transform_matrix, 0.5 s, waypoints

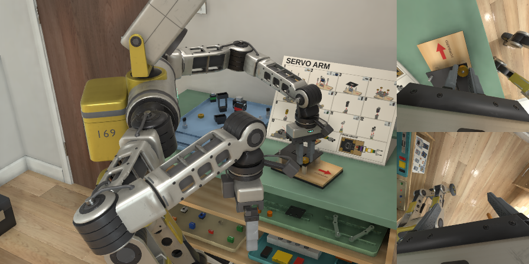R 219 -409 249, 0 0 -100, 0 -100 0, 110. L 487 100 71, 0 0 -100, -97 -23 0, 23. Base. Camera 90 -1194 876, 5 88 -46, 99 -9 -6
right matrix: 1.000 0.000 0.000 0.219 0.000 -1.000 0.000 -0.409 0.000 0.000 -1.000 0.249; gripper: 0.110
left matrix: 0.234 -0.972 -0.002 0.487 -0.972 -0.234 0.001 0.100 -0.001 0.002 -1.000 0.071; gripper: 0.023
base: 0.000 0.000 0.000

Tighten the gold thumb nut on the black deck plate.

right matrix: 1.000 0.000 0.000 0.220 0.000 -1.000 0.000 -0.409 0.000 0.000 -1.000 0.249
left matrix: -0.723 -0.691 0.000 0.487 -0.691 0.723 -0.001 0.100 0.001 0.000 -1.000 0.071; gripper: 0.015
